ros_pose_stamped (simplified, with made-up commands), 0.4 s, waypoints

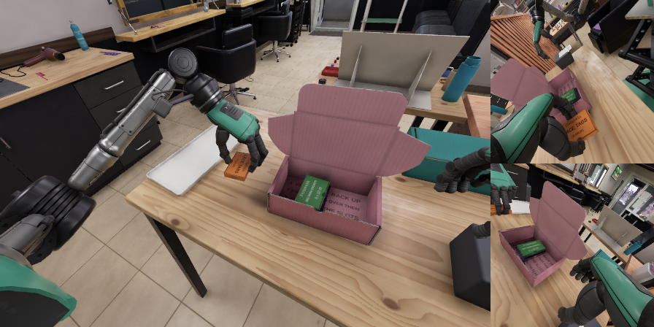R 450 -179 155, -5 17 -98, 95 32 1, 63, tips 15 8 124, 21 85 125, 4 86 125, -12 86 121, -27 88 109. L 481 192 113, 1 -1 -100, 0 100 -1, 44, tips 15 -14 124, 24 -72 126, 7 -72 125, -10 -43 56, -22 -41 51. Base. Head 22 33. Camera 159 33 435, 67 31 -67, 37 -93 -7
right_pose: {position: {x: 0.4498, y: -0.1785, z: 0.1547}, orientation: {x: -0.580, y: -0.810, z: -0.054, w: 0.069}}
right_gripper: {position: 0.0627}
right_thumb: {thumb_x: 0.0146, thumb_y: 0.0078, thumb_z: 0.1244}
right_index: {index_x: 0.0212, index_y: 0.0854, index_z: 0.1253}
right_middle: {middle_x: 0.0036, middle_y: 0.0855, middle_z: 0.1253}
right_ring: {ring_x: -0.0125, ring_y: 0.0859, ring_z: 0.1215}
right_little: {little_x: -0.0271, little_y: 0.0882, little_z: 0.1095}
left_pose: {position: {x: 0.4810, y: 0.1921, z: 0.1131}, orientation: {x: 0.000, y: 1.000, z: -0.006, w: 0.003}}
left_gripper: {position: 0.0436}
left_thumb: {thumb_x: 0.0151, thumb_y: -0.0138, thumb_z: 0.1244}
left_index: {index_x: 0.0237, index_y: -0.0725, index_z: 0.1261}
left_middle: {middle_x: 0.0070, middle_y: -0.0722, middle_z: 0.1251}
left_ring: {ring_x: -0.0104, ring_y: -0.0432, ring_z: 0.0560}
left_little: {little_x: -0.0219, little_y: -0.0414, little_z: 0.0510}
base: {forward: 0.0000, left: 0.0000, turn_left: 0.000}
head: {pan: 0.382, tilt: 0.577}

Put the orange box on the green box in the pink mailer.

right_pose: {position: {x: 0.4498, y: -0.1784, z: 0.1547}, orientation: {x: -0.581, y: -0.809, z: -0.054, w: 0.069}}
right_thumb: {thumb_x: 0.0148, thumb_y: 0.0085, thumb_z: 0.1243}
right_index: {index_x: 0.0212, index_y: 0.0856, index_z: 0.1253}
right_middle: {middle_x: 0.0037, middle_y: 0.0857, middle_z: 0.1253}
right_ring: {ring_x: -0.0124, ring_y: 0.0861, ring_z: 0.1215}
right_little: {little_x: -0.0270, little_y: 0.0882, little_z: 0.1095}
left_pose: {position: {x: 0.4989, y: 0.0550, z: 0.1016}, orientation: {x: 0.022, y: 1.000, z: -0.005, w: 0.001}}
left_gripper: {position: 0.0287}
left_thumb: {thumb_x: 0.0154, thumb_y: -0.0268, thumb_z: 0.1230}
left_index: {index_x: 0.0229, index_y: -0.0667, index_z: 0.1252}
left_middle: {middle_x: 0.0059, middle_y: -0.0657, middle_z: 0.1233}
left_ring: {ring_x: -0.0107, ring_y: -0.0428, ring_z: 0.0555}
left_little: {little_x: -0.0215, little_y: -0.0414, little_z: 0.0509}
